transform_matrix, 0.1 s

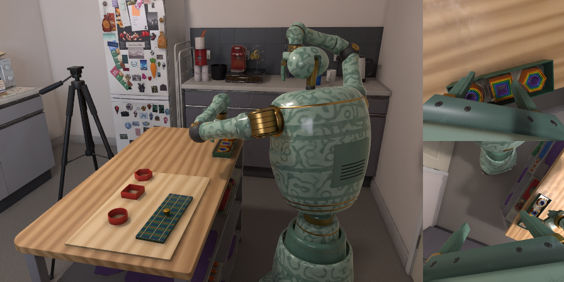R 387 -140 394, 0 0 -100, 0 100 0, 110. L 592 171 73, 20 1 -98, 40 -91 7, 79. Base. Camera -877 953 695, 83 -42 -36, -46 -89 -2
right matrix: -1.000 0.000 -0.004 0.387 0.000 1.000 0.004 -0.140 0.004 0.004 -1.000 0.394; gripper: 0.110
left matrix: 0.894 0.402 0.200 0.592 0.408 -0.913 0.010 0.171 0.186 0.073 -0.980 0.073; gripper: 0.079
base: 0.000 0.000 0.000

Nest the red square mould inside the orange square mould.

right matrix: -1.000 0.000 -0.004 0.387 0.000 1.000 0.002 -0.140 0.004 0.002 -1.000 0.394
left matrix: 0.884 0.436 0.172 0.567 0.439 -0.898 0.019 0.222 0.162 0.059 -0.985 0.073
